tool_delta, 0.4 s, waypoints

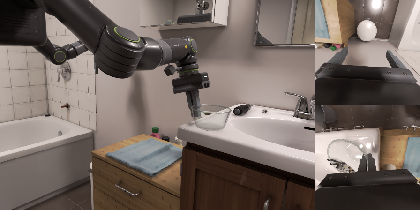R 128 180 729, 21 96 -18, -74 28 61, 4. L -329 116 1426, 0 100 0, -77 0 64, 110. Camera 479, 1 21 98, 100 -3 0

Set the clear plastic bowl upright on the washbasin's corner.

R500500500500500500519 L500500500500500500500
